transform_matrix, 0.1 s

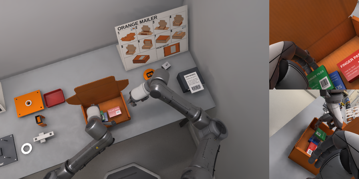R 541 -236 911, 0 0 -100, 0 100 0, 29, tips 15 28 134, 25 73 136, 7 73 135, -11 43 71. L 552 -7 845, -3 1 -100, -100 -1 3, 51, tips 13 -16 134, 26 -83 135, 7 -83 135, -11 -46 60. Base. Camera 237 -107 2099, 30 -10 -95, -33 -94 0
right matrix: -1.000 -0.001 -0.004 0.541 0.000 1.000 -0.005 -0.236 0.004 -0.005 -1.000 0.911; gripper: 0.029; thumb: 0.015 0.028 0.134; index: 0.025 0.073 0.136; middle: 0.007 0.073 0.135; ring: -0.011 0.043 0.071
left matrix: 0.013 -1.000 -0.027 0.552 -1.000 -0.013 0.008 -0.007 -0.008 0.027 -1.000 0.845; gripper: 0.051; thumb: 0.013 -0.016 0.134; index: 0.026 -0.083 0.135; middle: 0.007 -0.083 0.135; ring: -0.011 -0.046 0.060
base: 0.000 0.000 0.000

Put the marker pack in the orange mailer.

right matrix: -1.000 -0.001 -0.003 0.541 -0.001 1.000 -0.005 -0.236 0.003 -0.005 -1.000 0.911; gripper: 0.030; thumb: 0.014 0.028 0.134; index: 0.026 0.074 0.135; middle: 0.007 0.074 0.135
left matrix: 0.010 -1.000 -0.026 0.552 -1.000 -0.010 -0.002 -0.005 0.002 0.026 -1.000 0.821; gripper: 0.036; thumb: 0.014 -0.034 0.131; index: 0.025 -0.075 0.134; middle: 0.007 -0.075 0.133; ring: -0.011 -0.046 0.061
